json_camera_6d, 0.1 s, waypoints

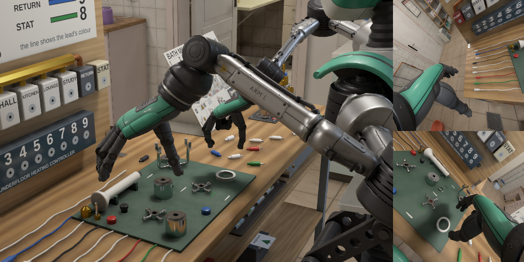R 77 32 1400, 1 93 37, -97 -8 22, 63, tips 15 8 125, 24 86 125, 6 85 125, -10 41 66, -21 40 59. L -89 62 872, 0 93 37, 100 1 -1, 96, tips 15 12 123, 21 -106 124, 4 -106 125, -13 -107 122, -28 -104 102. Base. Camera 648, 0 -93 -36
{"right": {"position": [0.077, 0.032, 1.400], "rotation": [-0.236, 0.361, -0.902, -0.972, -0.081, 0.222], "gripper": 0.063, "thumb": [0.015, 0.008, 0.125], "index": [0.024, 0.086, 0.125], "middle": [0.006, 0.085, 0.125], "ring": [-0.010, 0.041, 0.066], "little": [-0.021, 0.040, 0.059]}, "left": {"position": [-0.089, 0.062, 0.872], "rotation": [0.014, -0.368, 0.930, 1.000, 0.008, -0.012], "gripper": 0.096, "thumb": [0.015, 0.012, 0.123], "index": [0.021, -0.106, 0.124], "middle": [0.004, -0.106, 0.125], "ring": [-0.013, -0.107, 0.122], "little": [-0.028, -0.104, 0.102]}, "base": [0.000, 0.000, 0.000]}

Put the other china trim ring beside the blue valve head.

{"right": {"position": [0.077, 0.043, 1.404], "rotation": [-0.235, 0.361, -0.902, -0.972, -0.083, 0.220], "gripper": 0.063, "thumb": [0.015, 0.007, 0.125], "index": [0.024, 0.086, 0.125], "middle": [0.006, 0.087, 0.125], "ring": [-0.010, 0.040, 0.065], "little": [-0.021, 0.040, 0.059]}, "left": {"position": [-0.089, 0.062, 0.872], "rotation": [0.014, -0.368, 0.930, 1.000, 0.008, -0.012], "gripper": 0.096, "thumb": [0.015, 0.012, 0.123], "index": [0.021, -0.106, 0.124], "middle": [0.004, -0.106, 0.125], "ring": [-0.013, -0.107, 0.122], "little": [-0.028, -0.104, 0.102]}, "base": [0.000, 0.000, 0.000]}
